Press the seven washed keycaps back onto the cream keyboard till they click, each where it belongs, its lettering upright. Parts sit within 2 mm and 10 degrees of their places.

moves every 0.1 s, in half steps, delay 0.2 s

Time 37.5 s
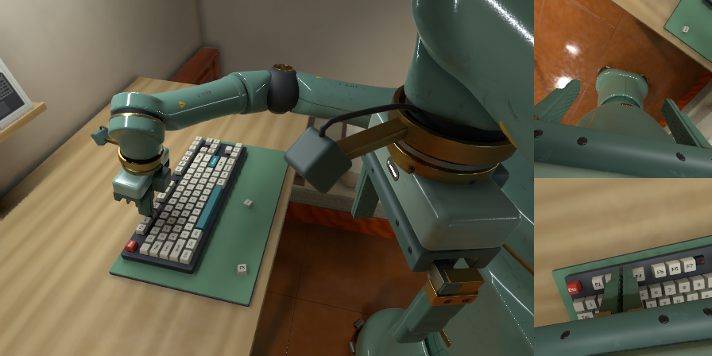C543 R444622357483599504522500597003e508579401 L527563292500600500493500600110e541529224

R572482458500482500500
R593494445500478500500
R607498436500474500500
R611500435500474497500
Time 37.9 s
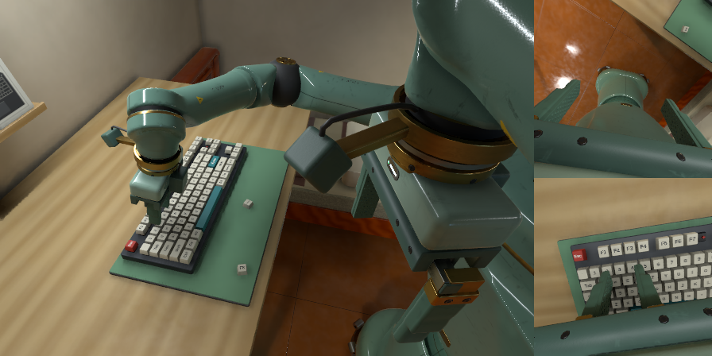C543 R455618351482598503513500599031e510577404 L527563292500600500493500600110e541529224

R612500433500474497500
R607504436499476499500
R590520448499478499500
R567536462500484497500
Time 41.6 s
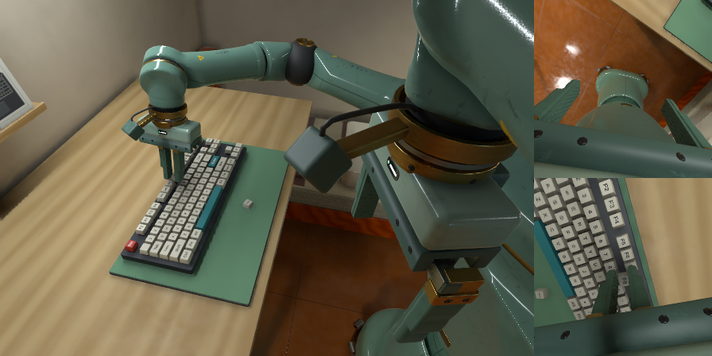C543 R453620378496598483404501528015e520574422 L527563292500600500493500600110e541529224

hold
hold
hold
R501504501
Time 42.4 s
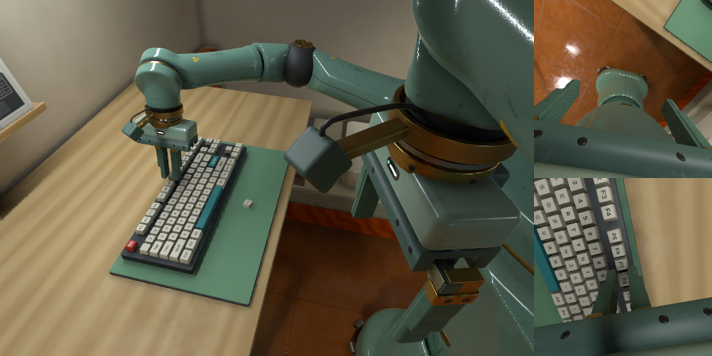C543 R452622380496598483403500523015e519574421 L527563292500600500493500600110e541529224

R501500501500498500504
hold
R501498499500500500500
R501494499
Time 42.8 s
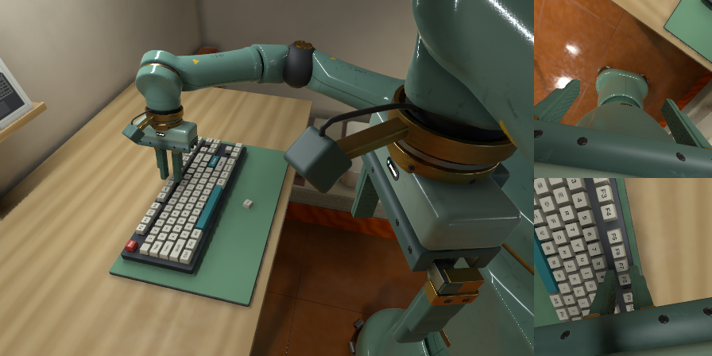C543 R452622380496598483402500522019e519575421 L527563292500600500493500600110e541529224

R501492499
hold
hold
R500498500500500500487
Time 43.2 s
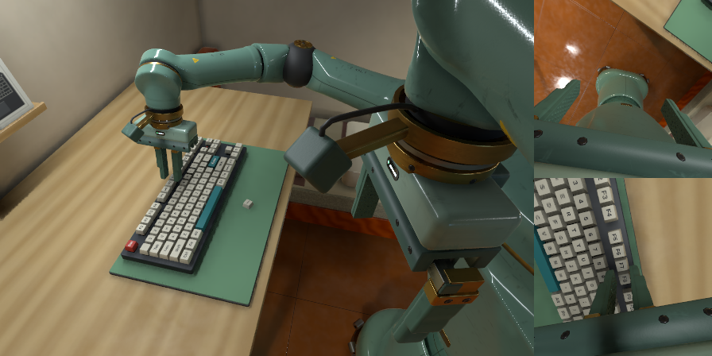C543 R452621380496598483403500522019e519574421 L527563292500600500493500600110e541529224

hold
hold
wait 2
R501504499
R501510499
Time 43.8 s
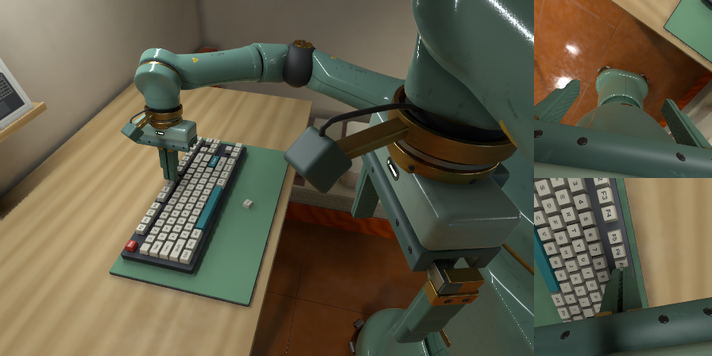C543 R452621380496598483403500522003e519574421 L527563292500600500493500600110e541529224

hold
hold
R501502501
hold
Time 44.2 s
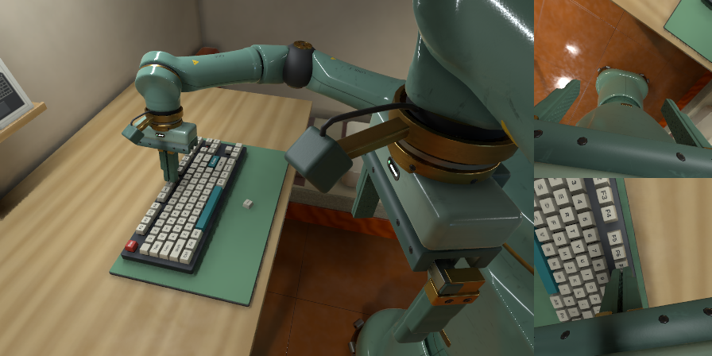C543 R452623380496598483403500522003e519575421 L527563292500600500493500600110e541529224

R501500501
R503492500
R510482498500502500528
R531472491500506500500
R555472484500512500500
R584482473500520500500
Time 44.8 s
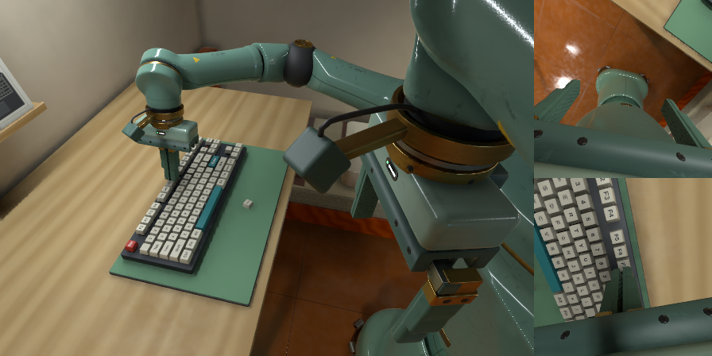C543 R453620380496598483403500523016e519574421 L527563292500600500493500600110e541529224

R608494466499524499500
R623500463499528499500
R621504464499528499500
R606518469499522499500
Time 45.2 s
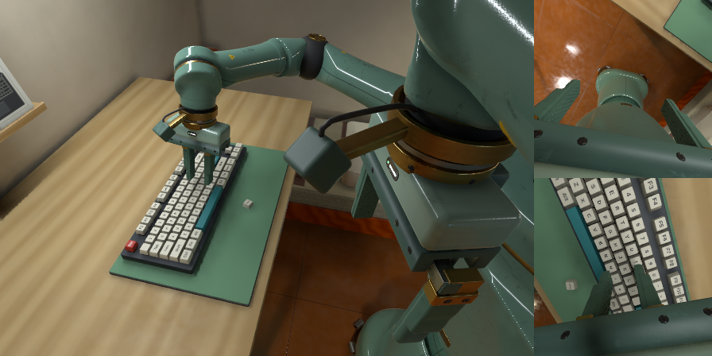C543 R471618374493599484407499537031e527574430 L527563292500600500493500600110e541529224

R580536478499516499500
R548542485497510497500
R524538493
R508520497499502499500
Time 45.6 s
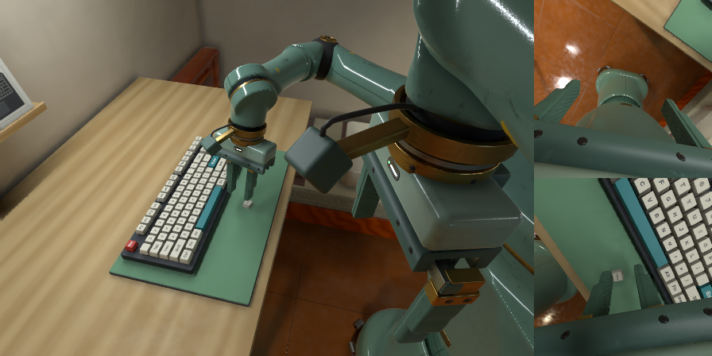C543 R491623369490598486414499551031e534578437 L527563292500600500493500600110e541529224

R504506499
hold
hold
R501510501501500499500
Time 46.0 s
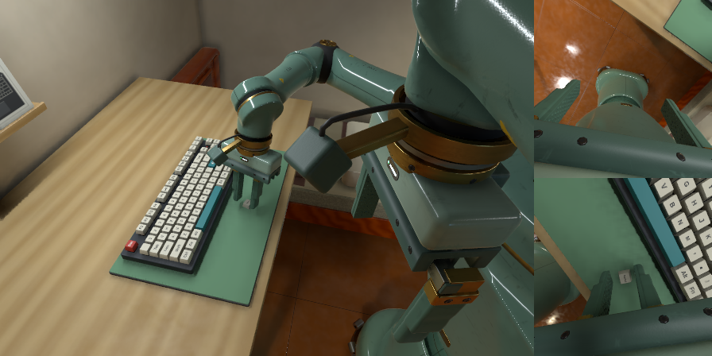C543 R493627368491598485415500552031e535580438 L527563292500600500493500600110e541529224

R501520501501502499493
hold
hold
hold
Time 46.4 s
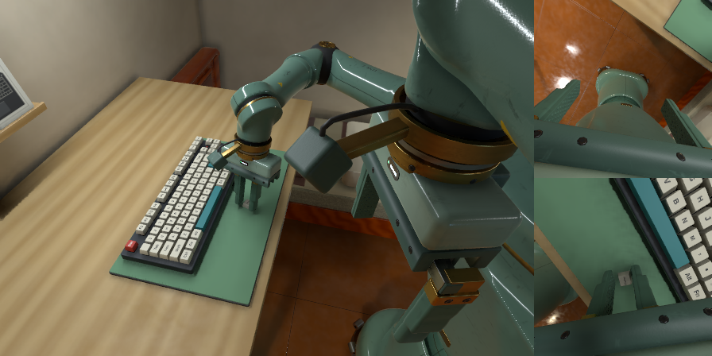C543 R493629368492599486415501553024e535581438 L527563292500600500493500600110e541529224

R501500501500500500489
hold
hold
hold
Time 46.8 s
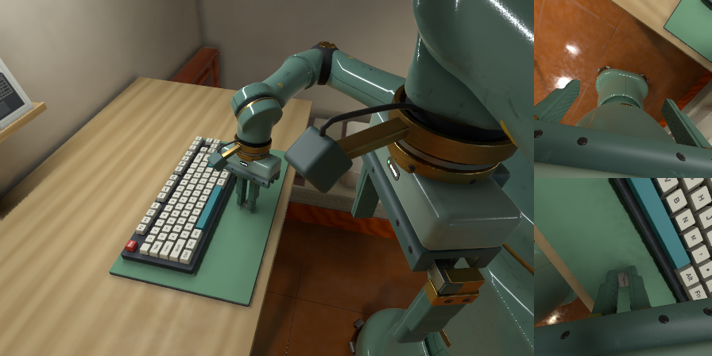C543 R493629369492599485415501553015e535581438 L527563292500600500493500600110e541529224

hold
R500484500
R500466500500502503500
R499448504500508503500
R494444511500518500500
R483458523500540500500
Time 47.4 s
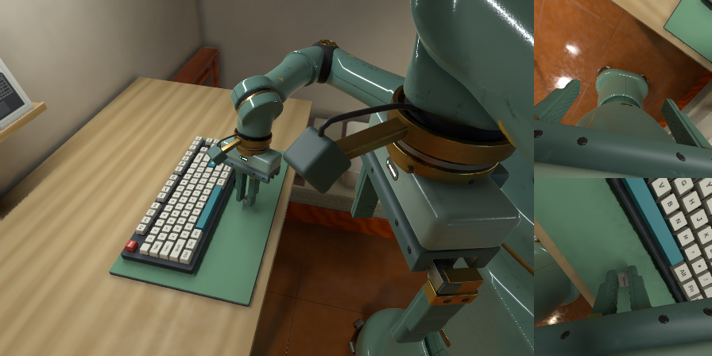C543 R492625369490598486416500554015e535580438 L527563292500600500493500600110e541529224

R476478536500562500500
R471492547500580500500
R467496554500592500500
R465498558500596500500
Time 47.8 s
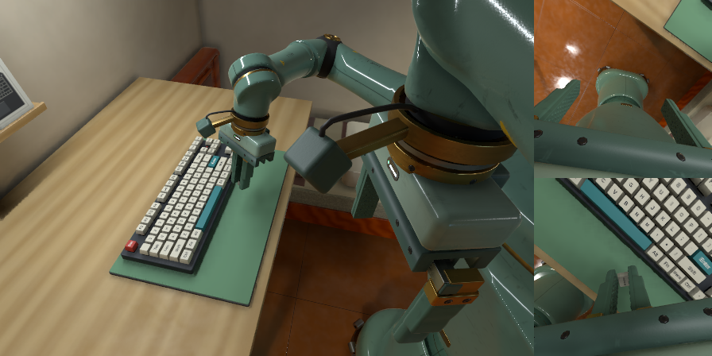C543 R489618374487599489438500579015e536577439 L527563292500600500493500600110e541529224

R467498560501598501500
R468500558501598501500
R470500557501596501500
R471498558501596501500
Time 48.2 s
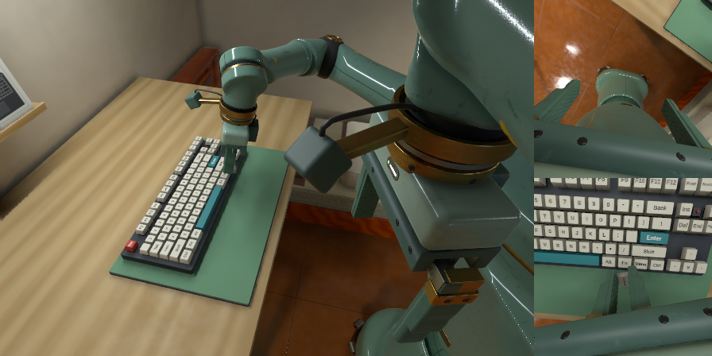C543 R481618386483599500503500600015e537578440 L527563292500600500493500600110e541529224

R474498558501596501500
R475500557501596501500
R474500556501596501500
R475500554500598500500
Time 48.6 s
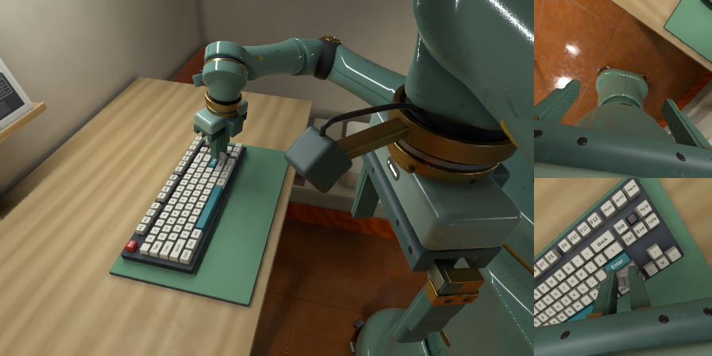C543 R475618398487599511567500575015e536578439 L527563292500600500493500600110e541529224

R477500553500596500500e484488487
R479504547501588501500e486482489
R482508541501578501500e486486489
R488510530501556501500
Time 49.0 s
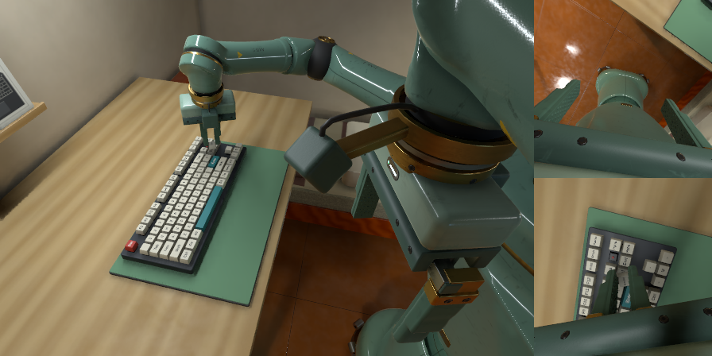C543 R470618409498599516599499514015e533578436 L527563292500600500493500600110e541529224

R493508518501534501500
R497506509501516501500
hold
hold
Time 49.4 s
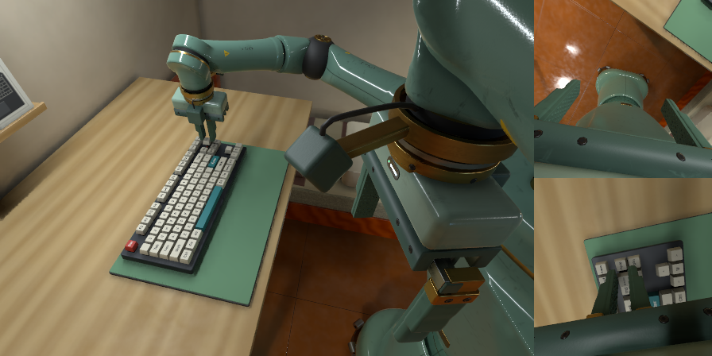C543 R467620415504598517598500478015e531576434 L527563292500600500493500600110e541530224

hold
R500502497
R499506496
R500508497
R501506499
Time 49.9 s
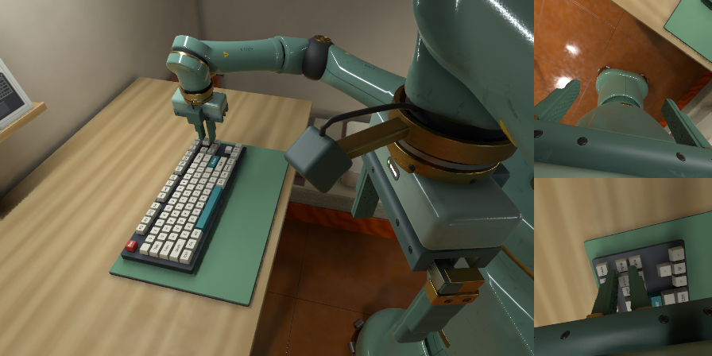C543 R467621415504598517597500477015e530577434 L527563292500600500493500600110e541530224

hold
R501500499500500500504
hold
hold
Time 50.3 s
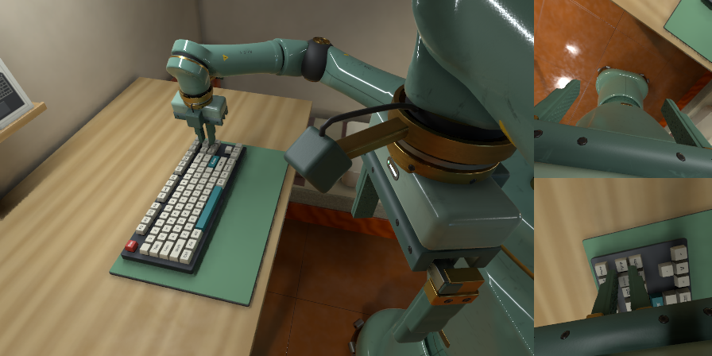C543 R467622414504598517597500478015e530577434 L527563292500600500493500600110e541530224

R501494501
R501492501500500500487
R503492500
hold
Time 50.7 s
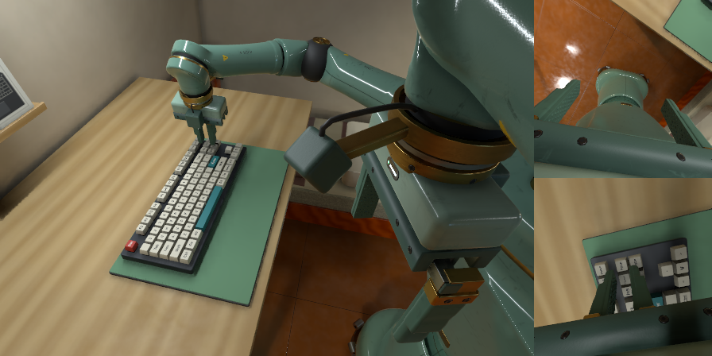C543 R467622414504598517597500478019e530577434 L527563292500600500493500600110e541530224

hold
R500500500
R500506500
R500510500
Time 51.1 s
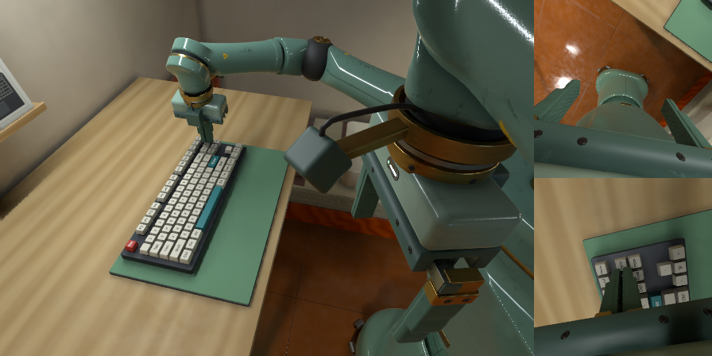C543 R467621414504598517597500477003e530577434 L527563292500600500493500600110e541530224

hold
R503502500
hold
hold
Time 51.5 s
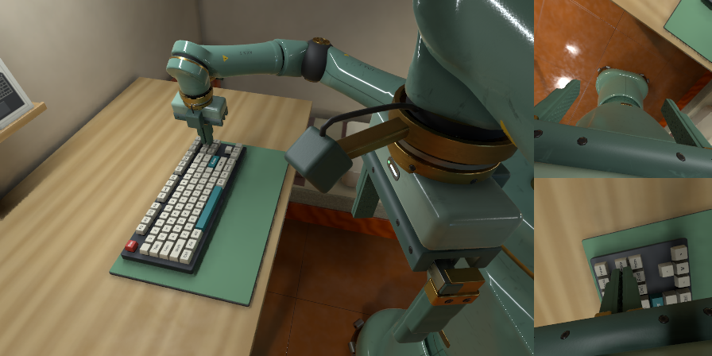C543 R467623414504598517597500478003e530578434 L527563292500600500493500600110e541530224

R503480500
R506456500500500500527
R513424496e508450500
R523404494500500500540e514432500
R537392491500500500525e523422503
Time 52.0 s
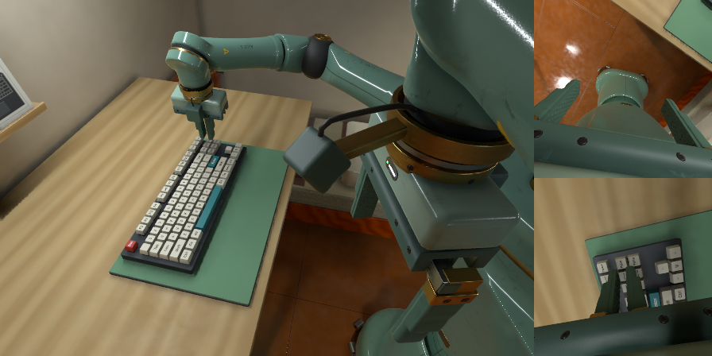C543 R468617414504598517597500478026e530576434 L527563292500600500493500600110e541530224

R548396491499500499530e533430504
R548414491e530442504
R539440491e524464504
R523472494
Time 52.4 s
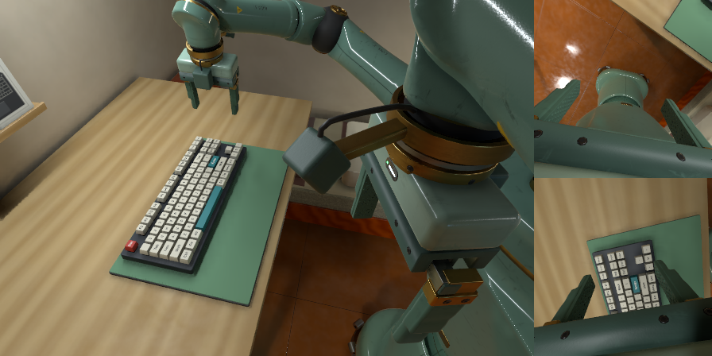C543 R475596412504599517598500478080e535561435 L527563292500600500493500600110e541530224

R507490498
hold
hold
hold
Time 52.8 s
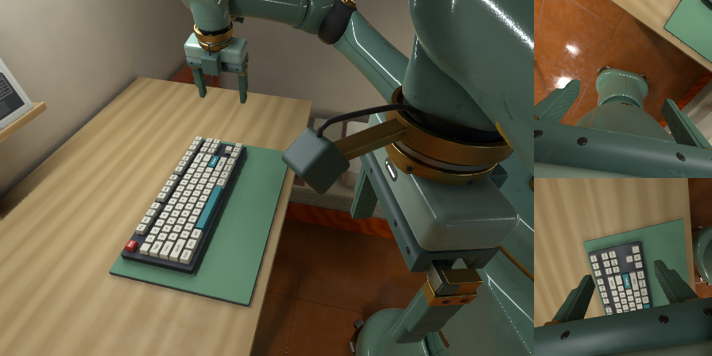C543 R479590412504599516598500478080e538556435 L527563292500600500493500600110e541530224

hold
hold
hold
hold
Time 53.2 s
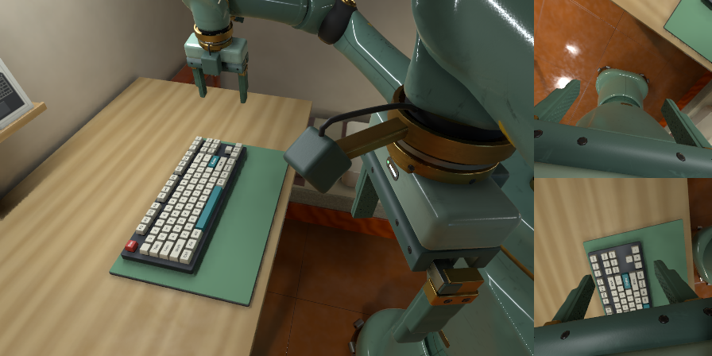C543 R479590412504599517598499478080e538556435 L527563292500600500493500600110e541530224

hold
hold
hold
hold
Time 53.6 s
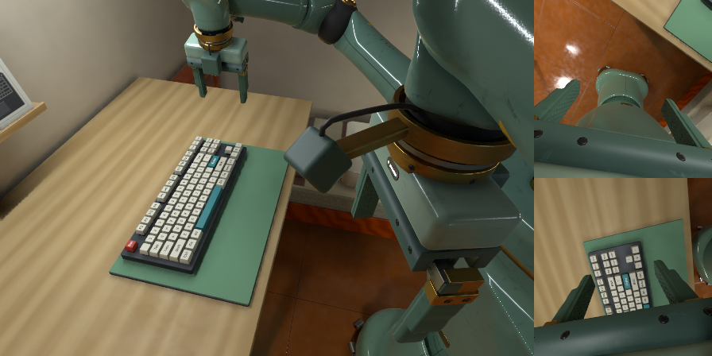C543 R479590412504599517598499478080e538556435 L527563292500600500493500600110e541530224

hold
hold
hold
hold
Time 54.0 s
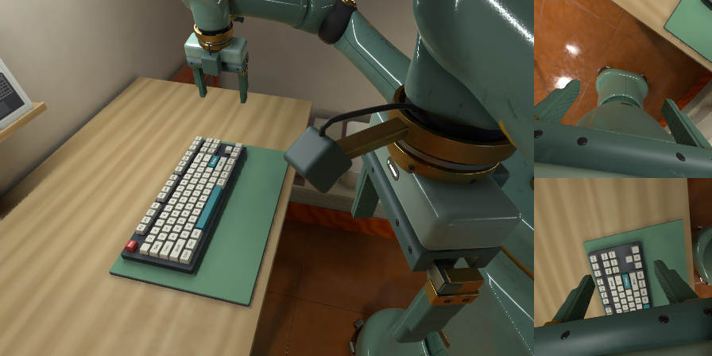C543 R479590412504599517598499478080e538556435 L527563292500600500493500600110e541530224

done
